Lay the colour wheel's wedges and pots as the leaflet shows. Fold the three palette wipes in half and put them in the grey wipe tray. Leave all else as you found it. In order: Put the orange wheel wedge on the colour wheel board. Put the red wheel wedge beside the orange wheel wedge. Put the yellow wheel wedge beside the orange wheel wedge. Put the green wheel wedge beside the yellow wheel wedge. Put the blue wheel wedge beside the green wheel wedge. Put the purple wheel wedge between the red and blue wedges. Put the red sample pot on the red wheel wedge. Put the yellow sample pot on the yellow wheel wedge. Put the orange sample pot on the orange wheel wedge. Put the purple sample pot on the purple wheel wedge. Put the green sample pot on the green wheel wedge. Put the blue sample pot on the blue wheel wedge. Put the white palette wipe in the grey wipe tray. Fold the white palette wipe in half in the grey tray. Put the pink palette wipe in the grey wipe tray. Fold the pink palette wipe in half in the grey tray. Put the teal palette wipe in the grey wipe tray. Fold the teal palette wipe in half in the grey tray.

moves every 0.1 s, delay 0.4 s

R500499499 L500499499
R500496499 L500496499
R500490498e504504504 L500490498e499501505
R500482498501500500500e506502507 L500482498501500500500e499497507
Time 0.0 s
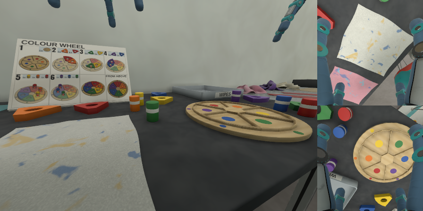C516 R586474324499600501400500492126t500427623i572500623m500572623r428500623e623434263 L469470310501600500600499507126t500573623i573500623m500427623r427500623e405429277

R501477499e505496507 L501477499e500491506
R500472499e502491507 L500472499e502487504
R500471499e500489507 L500472499e503485503
R500474499e500488505 L500475499e503485502
R500478499e500488504 L500477499e502485501
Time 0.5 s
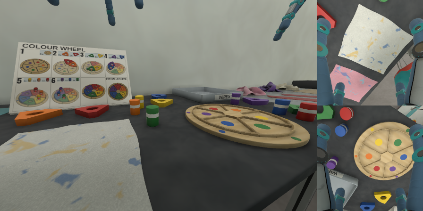C516 R586473324499600501400499492126t500427623i572500623m500572623r428500623e625440265 L469470309501600501600499508126t500573623i573500623m500427623r427500623e405433279

R500479499e500488504 L500479499e502486501
R500480500e500489504 L500481499e502486502
R500480500e500488504 L500480499e501486502
R500480499e500489505 L500480500e501485502
R500480499e500490506 L500480500e502485502
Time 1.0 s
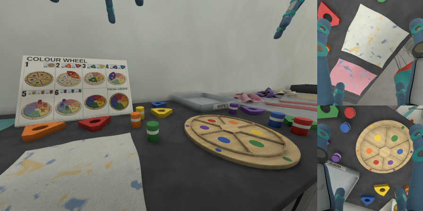C516 R586472324499600501400499492126t500427623i572500623m500572623r428500623e625446268 L469468310501600501600499508126t500573623i573500623m500427623r427500623e406437280

R500484500e500492506 L500483499e501488503
R500490500e500498506 L500490499e501494504
Re500504505 Le501500503
L500499500
hold
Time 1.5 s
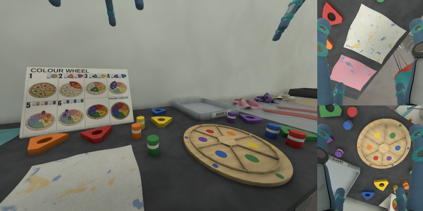C516 R586473325499600501400499492126t500427623i572500623m500572623r428500623e625451271 L469470310501600501600499508126t500573623i573500623m500427623r427500623e407441281

hold
hold
B500500498
B500500492
B500500481
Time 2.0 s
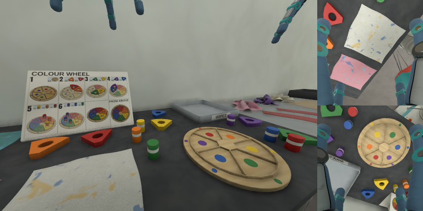C516 R586475325499600501400499492126t500427623i572500623m500572623r428500623e625454273 L469471310501600501600499508126t500573623i573500623m500427623r427500623e407442282

L501498498500501500500 B500500469
R502498497 B500499459
B500497450
B500496443
B500494436
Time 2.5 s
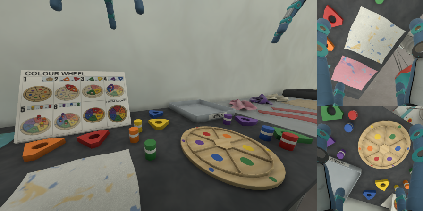C516 R586474325499600501400499492126t500427623i572500623m500572623r428500623e625454274 L469471310501600501600499508126t500573623i573500623m500427623r427500623e406442281

R501499499 L501499500 B500492430
B500489428
B501487425
B502485421
L501499500 B502482422
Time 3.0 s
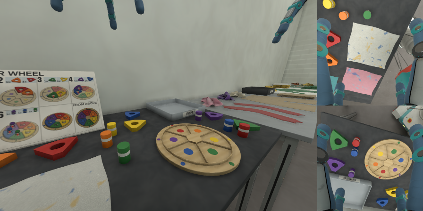C516 R586474325499600501400499492126t500427623i572500623m500572623r428500623e624454276 L469471310501600501600499507126t500573623i573500623m500427623r427500623e405442280

B502479428
B502477431
B502474438
L500499500 B502471443
B502469448
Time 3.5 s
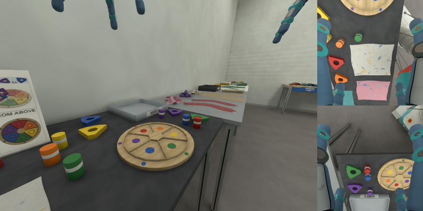C516 R586475324499600501400499492126t500427623i572500623m500572623r428500623e624454276 L470471310501600501600499507126t500573623i573500623m500427623r427500623e405442280

B501467461
B500465473
R498498500 B499464475
B499462481
B498461490
